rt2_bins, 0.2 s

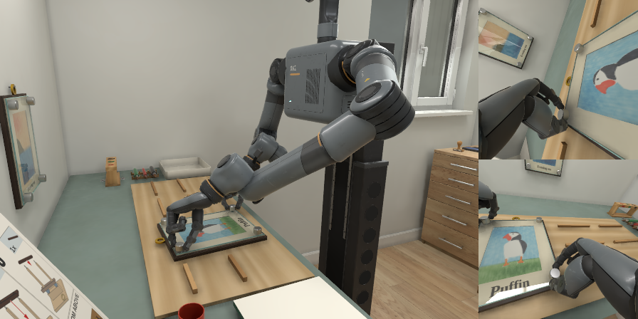R 382 0 44, 14 37 -92, 82 -56 -10, 9, tips 16 29 123, 25 64 125, 6 45 64, -13 42 57. L 595 185 47, 30 26 -92, -80 60 -9, 10, tips 17 -28 123, 25 -64 125, 6 -45 65, -13 -42 58. Base. Camera 735 886 425, -38 -89 -23, -92 39 0

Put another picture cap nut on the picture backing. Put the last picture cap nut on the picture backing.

0 129 128 128 116 131 160 226 128 126 128 128 130 128 128 128 128 128 128 128 127 128 128 120 137 160 224 128 129 128 128 126 128 128 128 128 128 128 128 128 128 128
